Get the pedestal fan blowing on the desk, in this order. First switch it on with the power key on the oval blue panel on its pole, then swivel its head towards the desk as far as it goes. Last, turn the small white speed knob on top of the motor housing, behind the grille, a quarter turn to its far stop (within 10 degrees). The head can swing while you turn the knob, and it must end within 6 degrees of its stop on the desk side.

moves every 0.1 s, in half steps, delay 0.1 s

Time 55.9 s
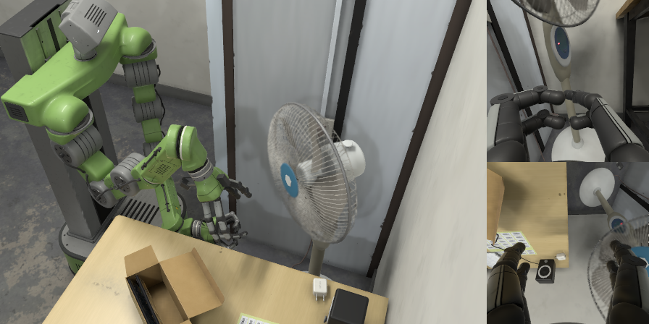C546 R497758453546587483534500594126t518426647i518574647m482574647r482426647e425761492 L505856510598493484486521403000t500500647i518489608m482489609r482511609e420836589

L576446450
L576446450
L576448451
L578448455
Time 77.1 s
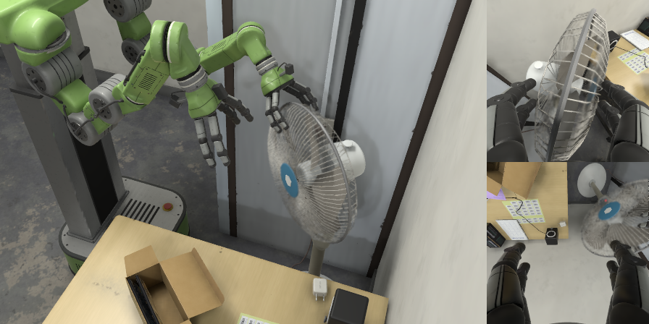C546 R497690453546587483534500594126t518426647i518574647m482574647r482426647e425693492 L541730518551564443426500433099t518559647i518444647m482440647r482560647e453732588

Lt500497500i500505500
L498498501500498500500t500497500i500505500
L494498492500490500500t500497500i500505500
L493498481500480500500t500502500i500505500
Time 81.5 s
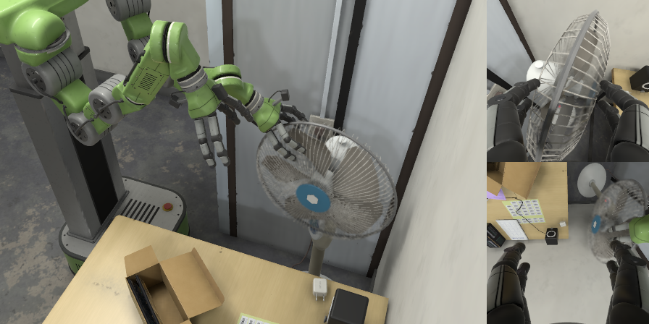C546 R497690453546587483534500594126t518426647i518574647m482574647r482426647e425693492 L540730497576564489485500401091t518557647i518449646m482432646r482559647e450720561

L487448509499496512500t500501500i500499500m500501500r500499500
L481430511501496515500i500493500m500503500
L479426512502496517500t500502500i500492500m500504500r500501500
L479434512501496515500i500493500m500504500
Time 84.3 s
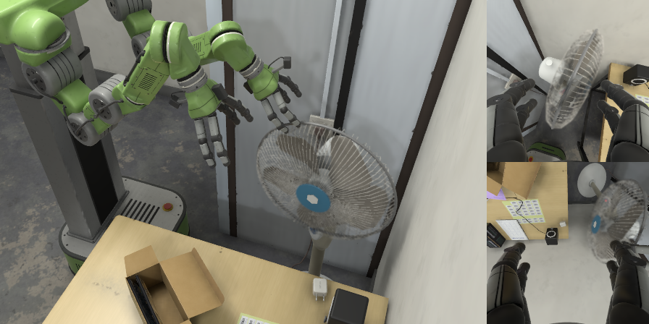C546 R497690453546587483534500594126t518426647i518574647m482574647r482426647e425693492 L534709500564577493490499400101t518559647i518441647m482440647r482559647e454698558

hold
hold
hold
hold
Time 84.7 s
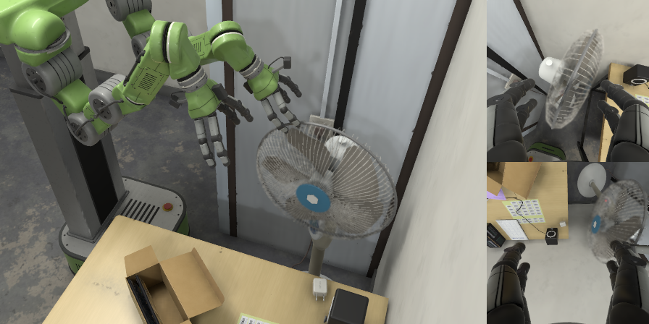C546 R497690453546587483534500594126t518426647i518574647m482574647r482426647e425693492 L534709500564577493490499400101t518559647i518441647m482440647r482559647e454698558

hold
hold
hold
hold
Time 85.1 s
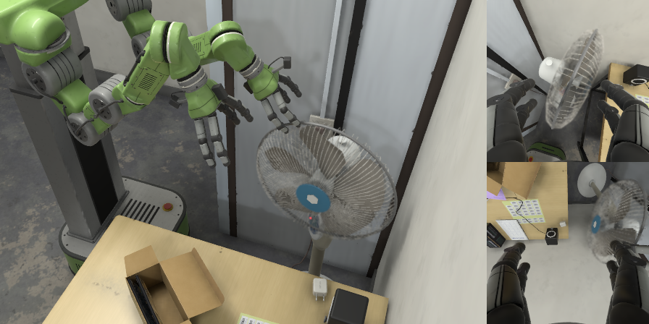C546 R497690453546587483534500594126t518426647i518574647m482574647r482426647e425693492 L534709500564577493490499400101t518559647i518441647m482440647r482559647e454698558

hold
hold
hold
hold
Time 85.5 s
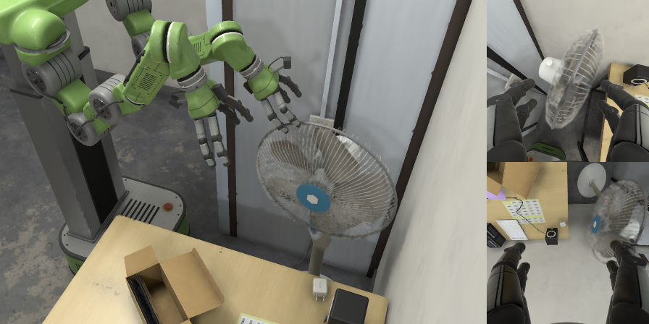C546 R497690453546587483534500594126t518426647i518574647m482574647r482426647e425693492 L534709500564577493490499400101t518559647i518441647m482440647r482559647e454698558

hold
hold
L501498506
L517492521496496502500t500495500i500506500m500506500r500495500
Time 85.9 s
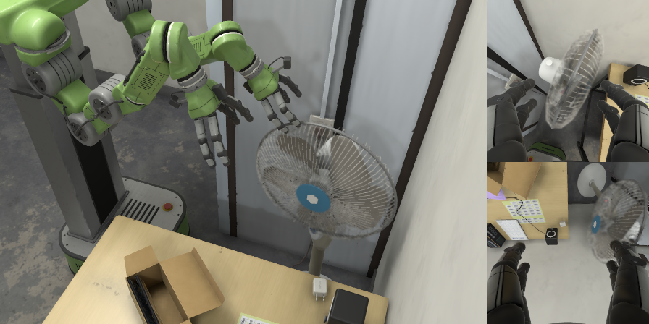C546 R497690453546587483534500594126t518426647i518574647m482574647r482426647e425693492 L534709500564577493490499400101t518559647i518441647m482440647r482559647e454698558

L537488540493492504500t500489500i500512500m500511500r500489500
L558488559487490506500i500512500m500512500r500489500
L569494569486488507500t500493500i500512500m500512500r500489500
L574508575484488508500t500496500i500512500m500512500r500489500
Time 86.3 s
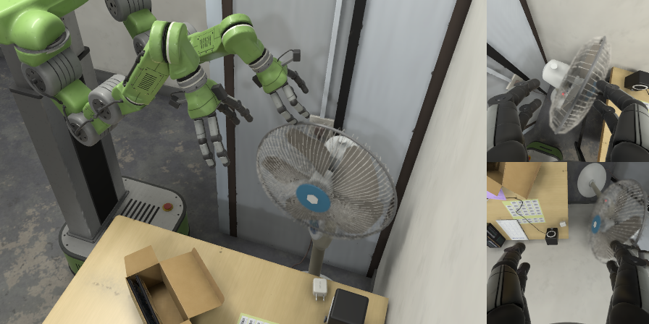C546 R497690453546587483534500594126t518426647i518574647m482574647r482426647e425693492 L541707506562578492495494400083t518550647i518451647m482450647r482550647e458697562

L571526572484488508500t500496500i500512500m500512500r500489500
L567544565484486508500t500494500i500512500m500512500r500488500
L564556553485486505500t500492500i500511500m500512500r500488500
L561570528485488505500t500491500i500505500m500505500r500495500
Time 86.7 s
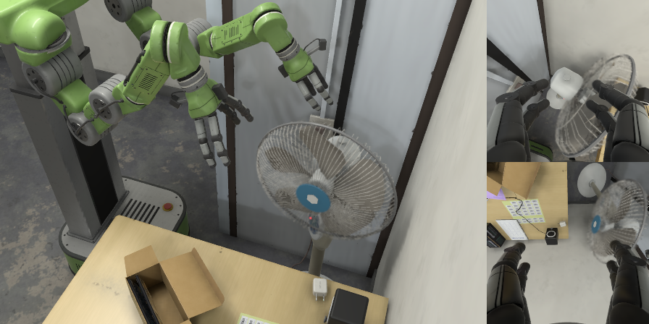C546 R497690453546587483534500594126t518426647i518574647m482574647r482426647e424693492 L557712520558581489505483402063t518544647i518464647m482463647r482537647e468699569

L555580504485488505500t500488500i500504500m500505500r500494500
L547576486487490504500t500498499i500504499m500504499r500495499
L538570477488492503500t500491498i500517496m500517496r500482496
L531556476490492503500t500496500i500501500m500501500r500499500
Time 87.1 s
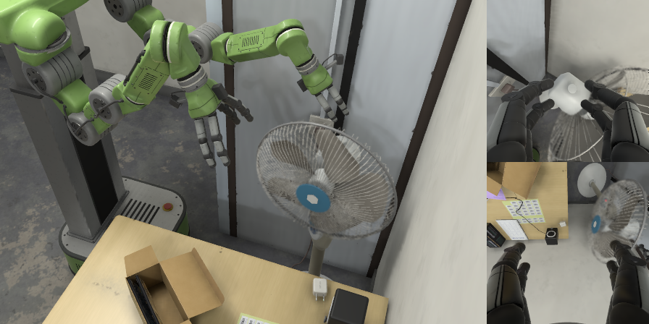C546 R497690453546587483534500594126t518426647i518574647m482574647r482426647e424693492 L569728522555583486515474404045t518533647i518471647m482471647r482529647e475704571

L522544481492494502500t500491499i500507499m500507499r500493499
R497498504 L511522490t500499501i500492502m500493502r500508502
hold
Lm500494501r500506501
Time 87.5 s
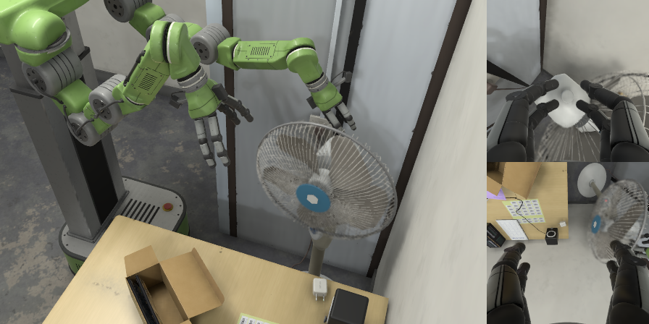C546 R497690453546587483534500594126t518426647i518574647m482574647r482426647e424693492 L574738518553583485520470407032t518526646i518478646m482478646r482522646e478703570

Lt500501500
hold
hold
hold
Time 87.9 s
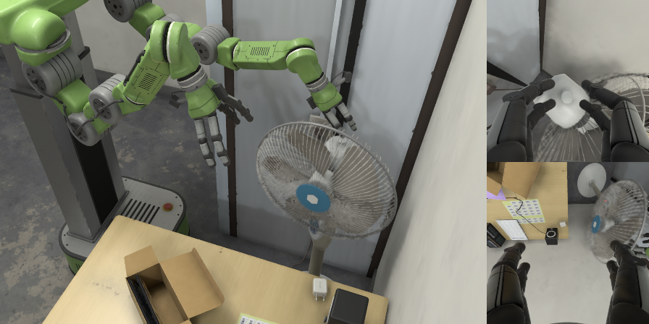C546 R497690453546587483534500594126t518426647i518574647m482574647r482426647e424693492 L574738517554583484519470407040t518528647i518472647m482472647r482528647e478704570

hold
hold
hold
hold
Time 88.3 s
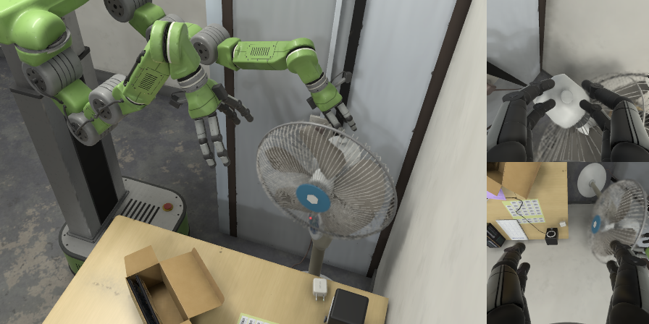C546 R497690453546587483534500594126t518426647i518574647m482574647r482426647e424693492 L574738517554583484519470407040t518528647i518472647m482472647r482528647e478704570

hold
hold
hold
hold
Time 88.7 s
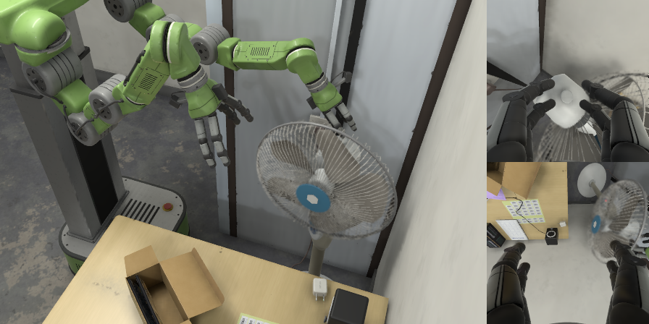C546 R497690453546587483534500594126t518426647i518574647m482574647r482426647e424693492 L574738517554583484519470407040t518528647i518472647m482472647r482528647e478704570

hold
hold
hold
hold
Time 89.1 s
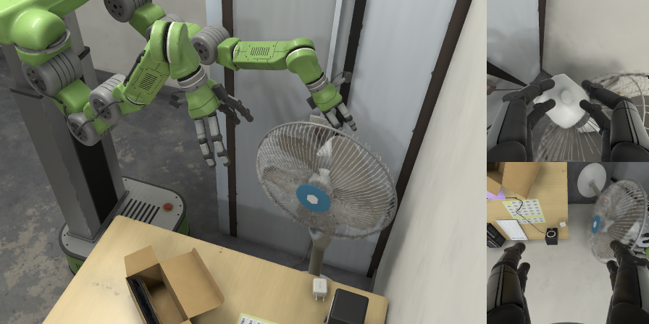C546 R497690453546587483534500594126t518426647i518574647m482574647r482426647e424693492 L574738517554583484519470407040t518528647i518472647m482472647r482528647e478704570

hold
hold
hold
hold
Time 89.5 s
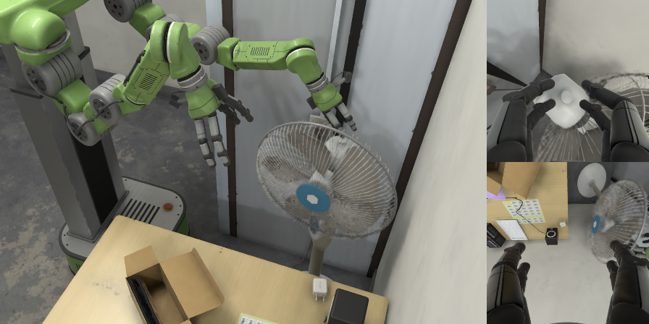C546 R497690453546587483534500594126t518426647i518574647m482574647r482426647e424693492 L574738517554583484519470407040t518528647i518472647m482472647r482528647e478704570

hold
hold
hold
hold
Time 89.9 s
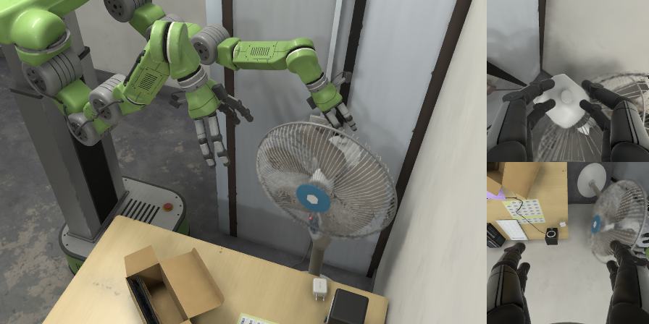C546 R497690453546587483534500594126t518426647i518574647m482574647r482426647e424693492 L574738517554583484519470407040t518528647i518472647m482472647r482528647e478704570

hold
hold
hold
hold
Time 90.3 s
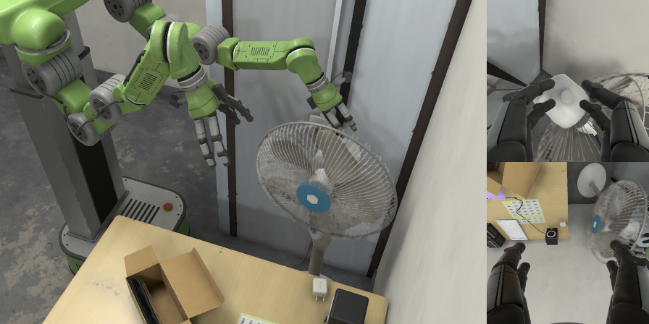C546 R497690453546587483534500594126t518426647i518574647m482574647r482426647e424693492 L574738517554583484519470407040t518528647i518472647m482472647r482528647e478704570

hold
hold
hold
hold
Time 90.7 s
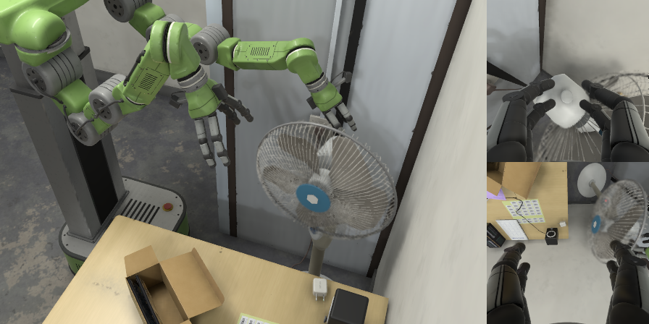C546 R497690453546587483534500594126t518426647i518574647m482574647r482426647e424693492 L574738517554583484519470407040t518528647i518472647m482472647r482528647e478704570

hold
hold
hold
hold
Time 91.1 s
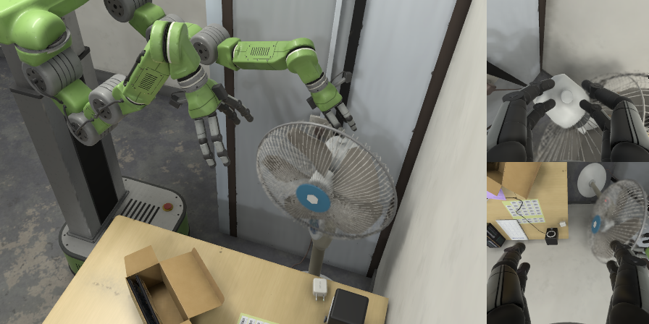C546 R497690453546587483534500594126t518426647i518574647m482574647r482426647e424693492 L574738517554583484519470407040t518528647i518472647m482472647r482528647e478704570

hold
hold
hold
hold
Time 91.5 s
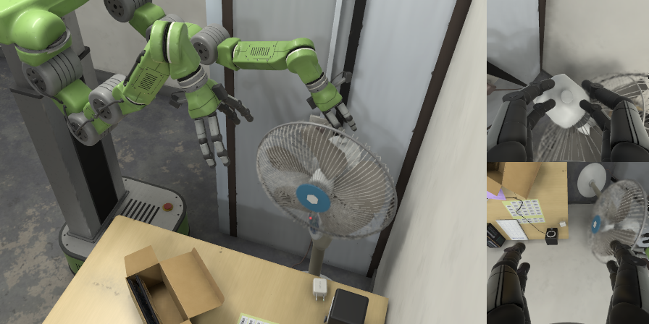C546 R497690453546587483534500594126t518426647i518574647m482574647r482426647e424693492 L574738517554583484519470407040t518528647i518472647m482472647r482528647e478704570

hold
L504512498t500498500i500502500m500502500r500498500
L511526495t500495500i500505500m500505500r500494500
L512532497t500495500i500505500
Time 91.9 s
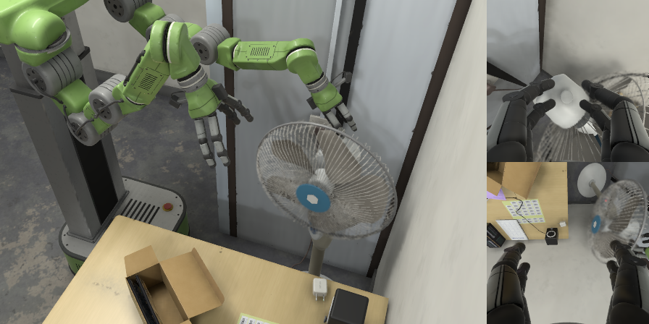C546 R497690453546587483534500594126t518426647i518574647m482574647r482426647e424693492 L575739517554583484519470407039t518528647i518472647m482472647r482528647e478703570

L509526500499500498500t500495500i500505500m500505500r500494500
L501520502t500495500i500505500m500505500r500494500
L497512504t500495500i500505500m500505500r500494500
Lt500495500i500505500m500505500r500494500
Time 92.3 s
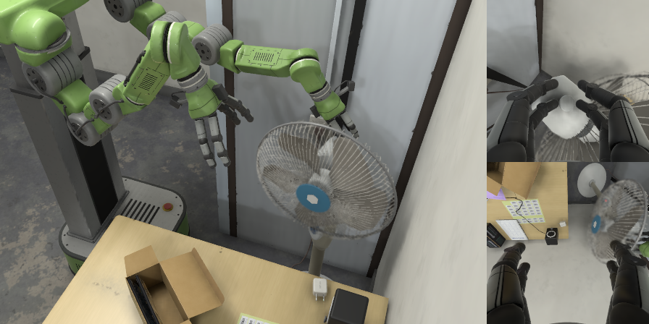C546 R497690453546587483534500594126t518426647i518574647m482574647r482426647e424693492 L577745516554583484519470407027t518521647i518478647m482478647r482521647e479704569

L497502504t500495500i500505500m500505500r500499500
Lt500495500i500505500m500505500r500500499
Lt500495500i500505500m500500499
Lt500495500i500505500m500499500
